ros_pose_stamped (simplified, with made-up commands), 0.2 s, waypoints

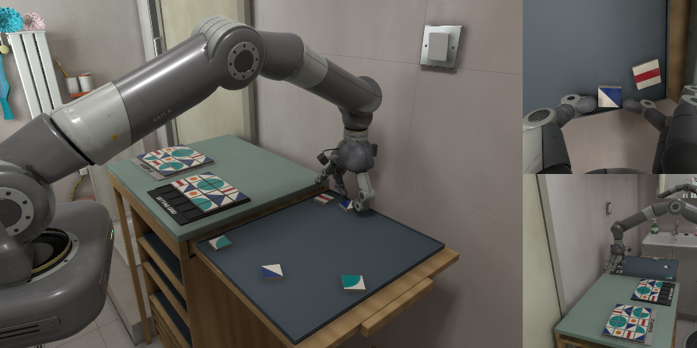R 737 259 852, 0 3 -100, -7 100 3, 41, tips 0 -33 158, 30 122 160, 0 31 160, -30 125 156. Base. Camera 285 -550 1341, 23 88 -41, 96 -27 -3
pose: {position: {x: 0.7368, y: 0.2591, z: 0.8521}, orientation: {x: 0.035, y: -0.999, z: -0.014, w: 0.001}}
gripper: {position: 0.0410}
thumb: {thumb_x: 0.0000, thumb_y: -0.0334, thumb_z: 0.1580}
index: {index_x: 0.0303, index_y: 0.1218, index_z: 0.1595}
middle: {middle_x: 0.0000, middle_y: 0.0308, middle_z: 0.1603}
ring: {ring_x: -0.0303, ring_y: 0.1253, ring_z: 0.1564}
base: {forward: 0.0000, left: 0.0000, turn_left: 0.000}

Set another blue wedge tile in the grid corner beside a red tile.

pose: {position: {x: 0.7369, y: 0.2593, z: 0.8479}, orientation: {x: 0.035, y: -0.999, z: -0.014, w: 0.001}}
gripper: {position: 0.0411}
thumb: {thumb_x: 0.0000, thumb_y: -0.0337, thumb_z: 0.1581}
index: {index_x: 0.0303, index_y: 0.1256, index_z: 0.1560}
middle: {middle_x: 0.0000, middle_y: 0.0304, middle_z: 0.1602}
ring: {ring_x: -0.0303, ring_y: 0.1258, ring_z: 0.1563}
base: {forward: 0.0001, left: 0.0000, turn_left: 0.000}
